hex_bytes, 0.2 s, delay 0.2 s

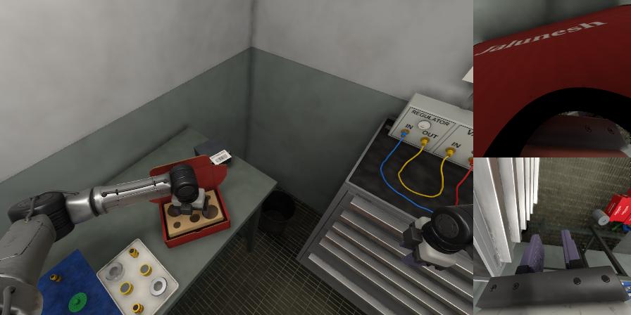R 438 584 185, 0 100 0, -35 0 -94, 30. L -150 697 363, 0 100 0, 100 0 -6, 80. Base. Camera 768, 0 76 65, 100 0 0

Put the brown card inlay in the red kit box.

800800800800800800AD38018018C48008008003F8800800800
